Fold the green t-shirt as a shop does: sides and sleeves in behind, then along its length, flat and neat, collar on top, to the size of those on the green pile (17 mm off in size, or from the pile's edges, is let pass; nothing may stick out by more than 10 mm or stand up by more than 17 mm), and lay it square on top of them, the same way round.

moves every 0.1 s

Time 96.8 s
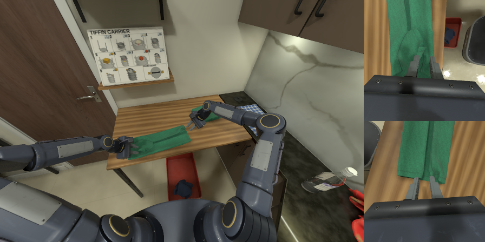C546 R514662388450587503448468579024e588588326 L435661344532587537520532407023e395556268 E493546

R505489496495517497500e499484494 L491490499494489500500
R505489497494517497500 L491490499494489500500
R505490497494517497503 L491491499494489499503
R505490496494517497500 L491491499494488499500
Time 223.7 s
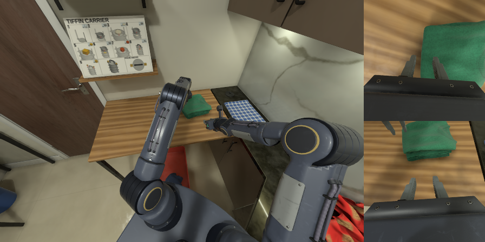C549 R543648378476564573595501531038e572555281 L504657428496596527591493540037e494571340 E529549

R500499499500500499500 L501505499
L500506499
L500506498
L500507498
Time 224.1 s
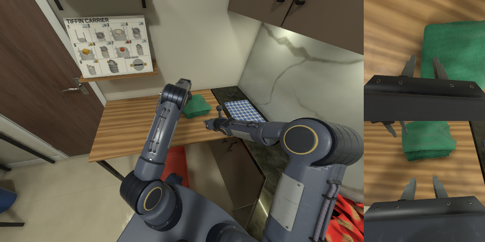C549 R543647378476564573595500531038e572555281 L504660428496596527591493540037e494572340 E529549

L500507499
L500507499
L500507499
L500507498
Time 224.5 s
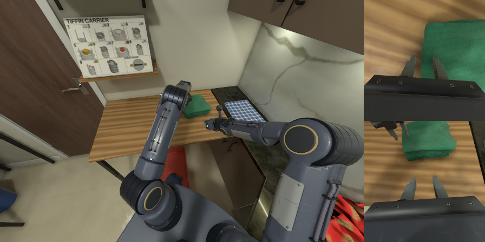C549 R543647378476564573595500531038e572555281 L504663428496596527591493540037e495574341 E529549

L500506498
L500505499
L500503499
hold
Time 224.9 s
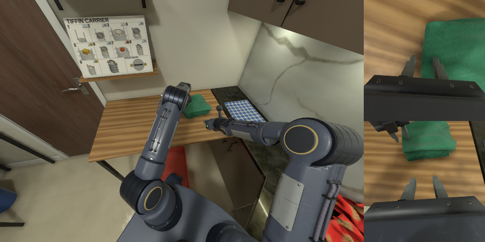C549 R543647378476564573595500531038e572555281 L504666428496596526591493540037e495575342 E529549

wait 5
L500499499
R500500499 L500500500
hold
hold
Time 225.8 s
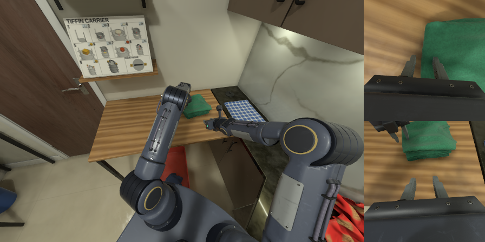C549 R543648378476564573595500531038e572555281 L504666428496596527591493540037e495576342 E529549

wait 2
L500499499
L500500499
L500501499
L500501499
L500501499
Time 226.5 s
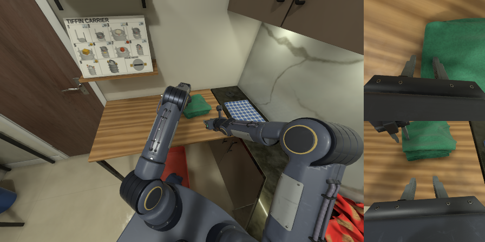C549 R543648378476564573595500531038e572555281 L504667428496596527591493540037e495576342 E529549

L500501499
L500502499
hold
L500502498
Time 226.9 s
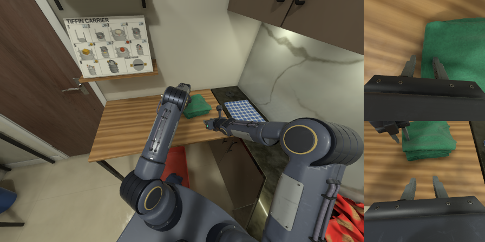C549 R543648378476564573595500531038e572555281 L504667428496596527591493540037e495576342 E529549

L500502498
L500499499
hold
hold
hold
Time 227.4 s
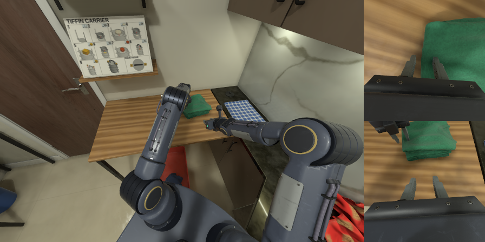C549 R543648378476564573595500531038e572555281 L504667428496596527591493540037e495576342 E529549

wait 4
L500500498500500501494
hold
L501500499500500500489
L502500500
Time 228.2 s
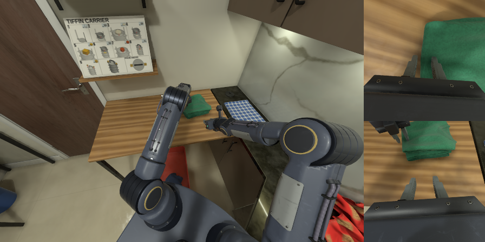C549 R543648378476564573595500531038e572555281 L504667428496596527591493540027e495576342 E529549

L502501500500500500492
L502501499
L502500499500500500494
L502501499
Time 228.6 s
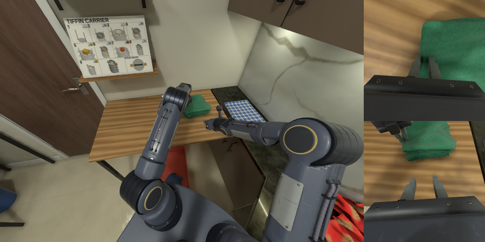C549 R543648378476564573595500531038e572555281 L505667429496596527591493540017e495577343 E529549

L502502499500500501495
L503501500
L503501499499500500496
L503501499
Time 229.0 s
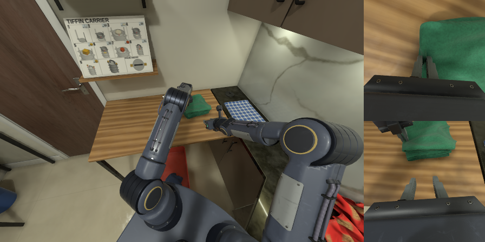C549 R543648378476564573595500531038e572555281 L506667429496596527592493540008e496578343 E529549

L502501499500500500497
L503501500
L503501500
hold
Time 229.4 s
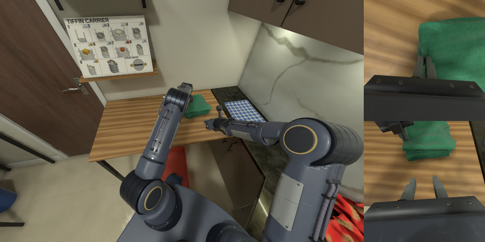C549 R543648378476564573595500531038e572555281 L507667430495596527592493540005e496579343 E529549

hold
L502501499500500500490
hold
hold
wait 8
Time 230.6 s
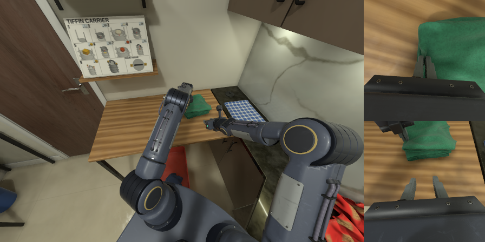C549 R543648378476564573595500531038e572555281 L507667430495596527592494540004e497579343 E529549

L500498498501500497500
L499497498502500495500
L499496498502500494500
L499494498503500494500
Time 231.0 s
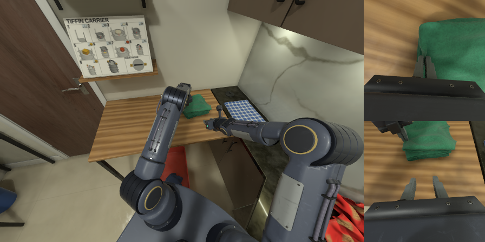C549 R543648378476564573595500531038e572555281 L507667429501596528591487540004e494576342 E529549

L498493498503500494500
L498494497503500494500
L494497495503500493500
L490499493503500492500
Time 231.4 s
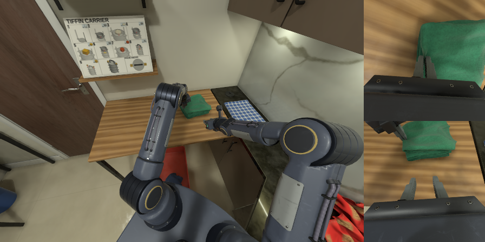C549 R543648378476564573595500531038e572555281 L505665428510594533589477539004e488571341 E529549

L488499493503500492500
L489499493503500493500
L489500492503500493500
L488500492503500492500
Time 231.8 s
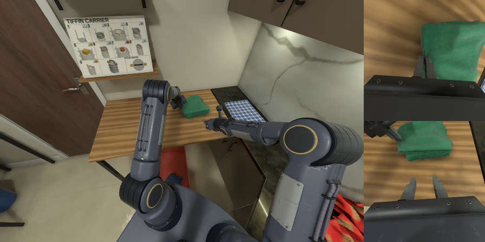C549 R543648378476564573595500531038e572555281 L500665426520591537586465538004e478566340 E529549

L487500492504500492500
L488499492504500492500
L489499492503500492500
L489499493503500493500
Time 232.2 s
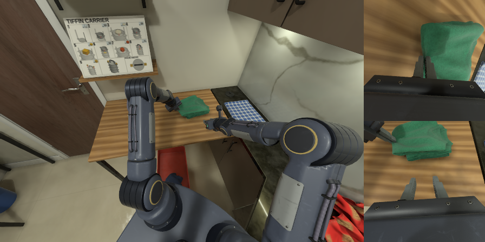C549 R543648378476564573595500531038e572555281 L495666423531585542581453536004e464564340 E529549

L494499496502500496500
hold
hold
hold
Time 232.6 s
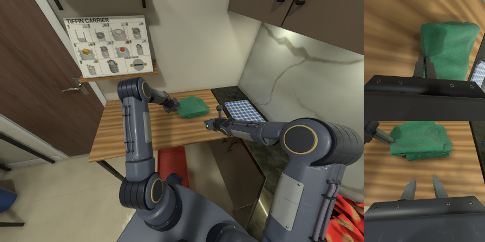C549 R543648378476564573595500531038e572555281 L493666422534584543579450535004e460564339 E529549

L500499498
L496499496501500499500
L489500493501501498500
L483502490501501498500
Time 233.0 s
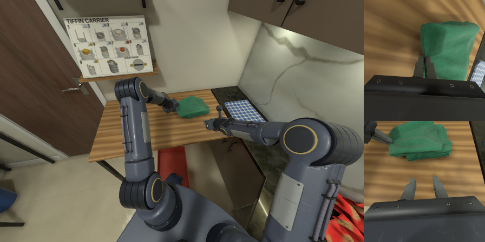C549 R543648378476564573595500531038e572555281 L491666421535583543579449534004e456564339 E529549

L481502489501500498500
L482502489501500498500
L482502490501500498500
L482502489501500498500
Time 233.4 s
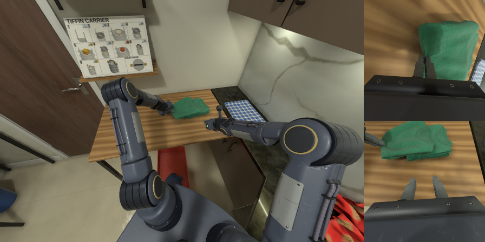C549 R543648378476564573595500531038e572555281 L483667417538581545577446533004e447564336 E529549

L482502489501500498500
L482502490501501498500
L482502490501501497500
L482502489
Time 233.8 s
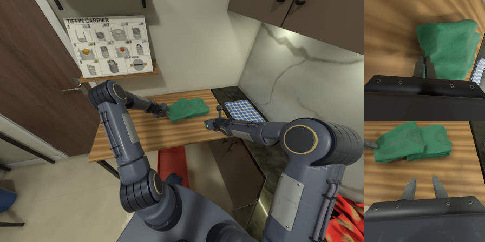C549 R543648378476564573595500531038e572555281 L475669413541579545576443532004e437566333 E529549

L483503490501500498500
L484504490501500498500
L483504490501501497500
L484503490501501497500
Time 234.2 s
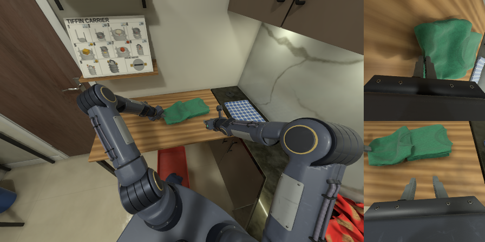C549 R543648378476564573595500531038e572555281 L467671409544577546574440531003e428568330 E529549

L483503490501500498500
L484504490501500498500
L484504490501501498500
L484503490501501498500
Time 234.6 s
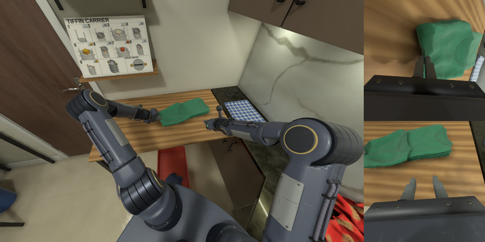C549 R544648378476564573595500531038e572555281 L460673405546575547572437529003e421570326 E529549

L484503490501500498500
L484503490501500498500
L484501491
L484500491
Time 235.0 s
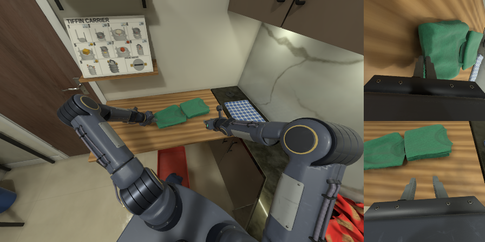C549 R544648378476564573595500531038e572555281 L453674401548574548571435529003e415572322 E529549

L485500492500501500500
L485500491
L484500491
L484500491
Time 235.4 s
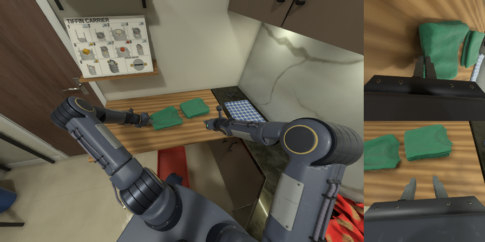C549 R544648378476564573595500531038e572555281 L446675398549574547571435528003e413572319 E529549

L484500492500501500500
L485500492
L485500491
L487500492
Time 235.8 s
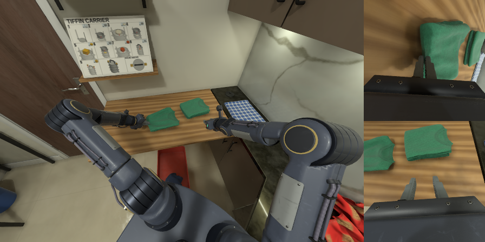C549 R544648378476564573595500531038e572555281 L439675395549574546571435528003e410572316 E529549

L491499494
L496498496500500500518
L499497498
L500497499
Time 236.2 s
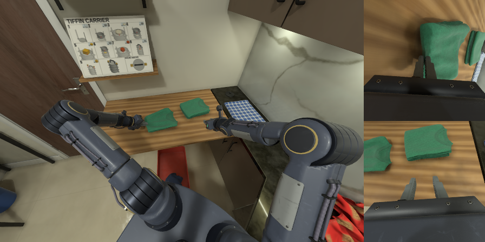C549 R544648378476564573595500531038e573555281 L437675394549574546571435528003e410572315 E529549

hold
hold
hold
L497498497
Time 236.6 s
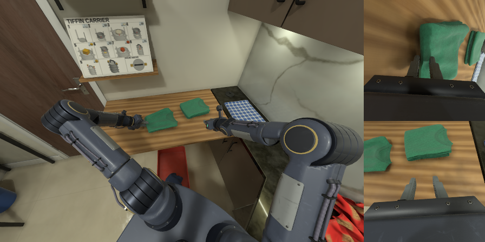C549 R544648378476564573595500531038e572555281 L436674394549574546571435528021e410572315 E529549

L490496495500500501500
L485495493500500502500
L484496493499500503500
L487493494499500504503
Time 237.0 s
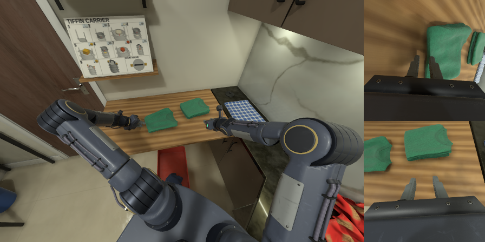C549 R544648378476564573595500531038e573555281 L430673391546576546573438528021e410570313 E529549

L493486496498500507500
L497482497497500509506
L498480497496500509500
L497481497496500509505
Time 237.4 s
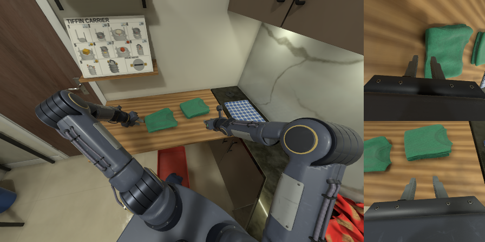C549 R544648378476564573595500531038e572555281 L428666390537583542580449531030e417561312 E529549

L496481497496500510500
L497485498497500508500
hold
hold
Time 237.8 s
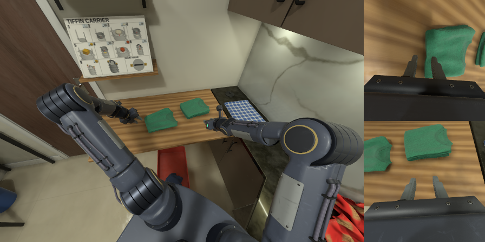C549 R544648378476564573595500531038e572555282 L427661390529587539584457532030e424555312 E529549

hold
hold
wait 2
L502499498
hold
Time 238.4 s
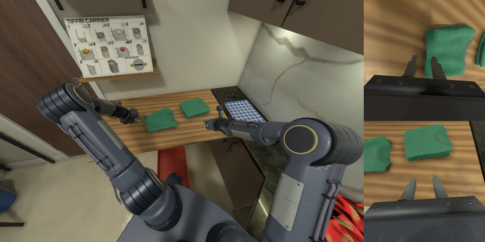C549 R544648378476564573595500531038e572555281 L428661390529587539584457532030e424555312 E529549

hold
hold
R497499498 L504498502500500501500
R493500498 L507496505499500502500
